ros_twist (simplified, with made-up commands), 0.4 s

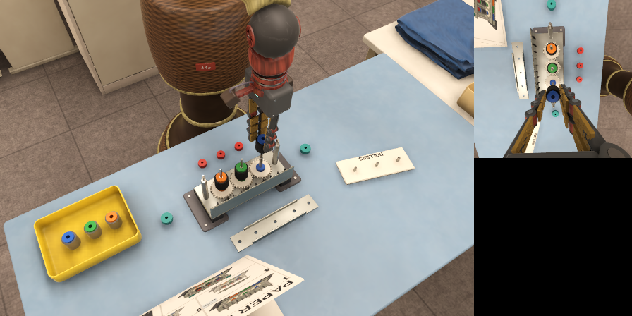R 607 110 161, 0 0 -100, -92 -40 0, 30. Base. Camera 1100 -4 817, -56 6 -82, 12 99 0

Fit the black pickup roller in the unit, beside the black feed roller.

twist: {linear: {x: 0.001, y: 0.000, z: -0.061}, angular: {x: 0.00, y: 0.00, z: 0.00}}
gripper: {position: 0.022}
cmd_vel: {linear: {x: 0.000, y: 0.000}, angular: {z: 0.000}}
